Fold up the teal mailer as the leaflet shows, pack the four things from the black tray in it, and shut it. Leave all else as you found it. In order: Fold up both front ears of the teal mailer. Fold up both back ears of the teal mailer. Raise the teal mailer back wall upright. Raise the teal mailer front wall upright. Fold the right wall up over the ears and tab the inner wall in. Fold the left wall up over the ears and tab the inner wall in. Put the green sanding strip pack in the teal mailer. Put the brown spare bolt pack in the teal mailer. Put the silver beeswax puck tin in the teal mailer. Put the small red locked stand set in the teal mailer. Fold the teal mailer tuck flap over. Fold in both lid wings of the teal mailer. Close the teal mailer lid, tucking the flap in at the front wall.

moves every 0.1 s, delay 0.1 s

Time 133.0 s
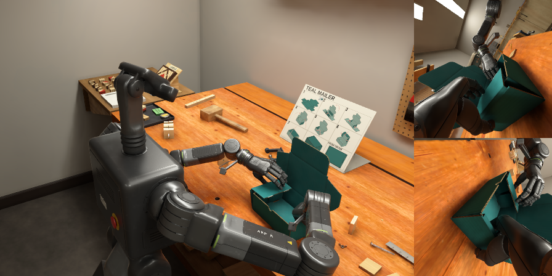C527 R588725515544589511452513587021t515528624i521563624m504566625r487561622l473563609e559667417 L563710559564575482458553574063t515493624i521415625m504415625r487414622l472412610e448697584

L504503490512501506500e511484509
L503506493517500509500t500498500
L502508495518500510500
L501507497515500508500t500498500i500502500r500505500l500502500
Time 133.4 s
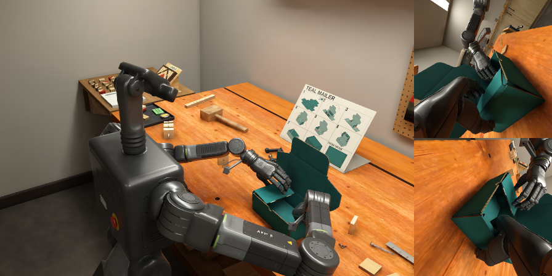C527 R588725515544589511452513587021t515528624i521563624m504566625r487561622l473563609e559667417 L565712556555583497454533582062t515492625i521415625m504415625r487414622l472412610e454690587

Lt501494500i500504500m500502500r500506500l500506500
hold
Lt500493500i500504500m500503501r500504500l500505499
Lt500495500r500503500l500503499
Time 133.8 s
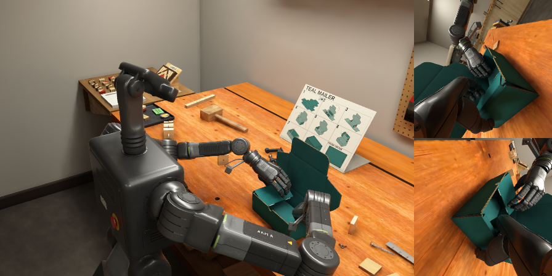C527 R588725515544589511452513587021t515528624i521563624m504566625r487561622l473563609e559667417 L565713556552585503453525584057t515489625i521418625m504417625r487420622l472418609e456688588

Lt500497500m500502500r500503500l500503500
Lr500503500l500502500
L500499498t500499500
hold
Lt500500499
